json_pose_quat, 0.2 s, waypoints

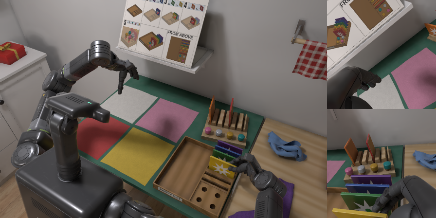R 483 -384 112, 4 71 -70, 99 -11 -5, 10, tips 15 33 125, 24 57 126, 6 59 125, -10 43 56, -22 42 51. L 514 116 313, 0 0 -100, -100 0 0, 96, tips 15 12 123, 21 -106 124, 4 -106 125, -13 -107 122, -28 -104 102. Base. Camera -153 -475 956, 63 40 -67, 51 -86 -3
{"right": {"position": [0.483, -0.384, 0.112], "rotation": [0.275, -0.693, -0.609, -0.271], "gripper": 0.010, "thumb": [0.015, 0.033, 0.125], "index": [0.024, 0.057, 0.126], "middle": [0.006, 0.059, 0.125], "ring": [-0.010, 0.043, 0.056], "little": [-0.022, 0.042, 0.051]}, "left": {"position": [0.514, 0.116, 0.313], "rotation": [0.000, 0.707, -0.707, -0.001], "gripper": 0.096, "thumb": [0.015, 0.012, 0.123], "index": [0.021, -0.106, 0.124], "middle": [0.004, -0.106, 0.125], "ring": [-0.013, -0.107, 0.122], "little": [-0.028, -0.104, 0.102]}, "base": [0.000, 0.000, 0.000]}

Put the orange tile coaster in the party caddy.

{"right": {"position": [0.483, -0.388, 0.115], "gripper": 0.015, "thumb": [0.015, 0.032, 0.124], "index": [0.024, 0.061, 0.126], "middle": [0.006, 0.062, 0.125], "ring": [-0.010, 0.042, 0.060], "little": [-0.022, 0.040, 0.055]}}
